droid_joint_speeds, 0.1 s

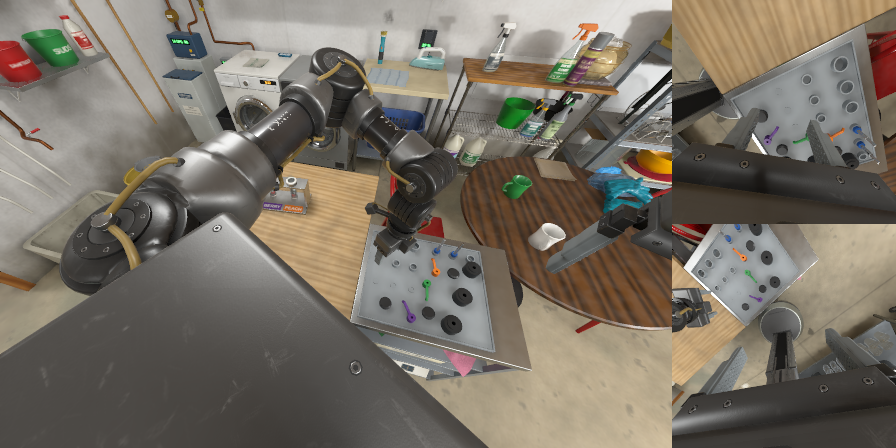R joints 158 15 -126 126 -40 45 -159, 367 -124 1359, 0 0 -100, 0 -100 0, 110. L joints 95 18 -112 115 -72 -4 85, 439 148 1039, 1 5 -100, 98 -19 0, 67. Torso joints 904. Base. Head 42 53. Camera 106 49 1591, 45 40 -80, 66 -75 0

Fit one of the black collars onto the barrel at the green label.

[0.00, 0.01, -0.01, 0.01, 0.00, 0.00, -0.01, 0.00, -0.10, -0.73, -0.02, -0.68, 0.16, 0.19, 0.40, 0.39, -0.001, 0.000, 0.000, 0.00, 0.00, 0.00]
